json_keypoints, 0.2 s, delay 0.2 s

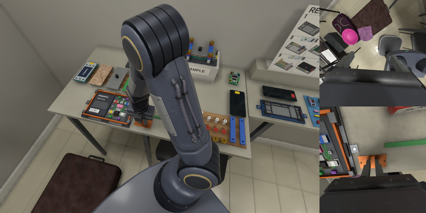R 369 -192 16, 0 0 -100, -77 -63 0, 13. L 276 406 365, 0 0 -100, 0 -100 0, 110. Base. Head -36 56. Camera 29 -41 674, 46 -33 -83, -59 -81 0
{"right": {"points": [368.4, -192.3, 135.6, 381.5, -181.5, 15.7, 355.9, -202.5, 15.5]}, "left": {"points": [276.1, 406.4, 484.8, 275.9, 341.2, 364.9, 275.9, 471.2, 364.7]}, "base": [0.0, 0.0, 0.000], "head": [-0.631, 0.970]}

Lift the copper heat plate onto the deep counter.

{"right": {"points": [369.0, -192.5, 135.1, 386.3, -178.3, 15.1, 352.0, -206.4, 15.0]}, "left": {"points": [276.1, 406.3, 484.8, 276.0, 341.2, 364.9, 276.0, 471.2, 364.8]}}
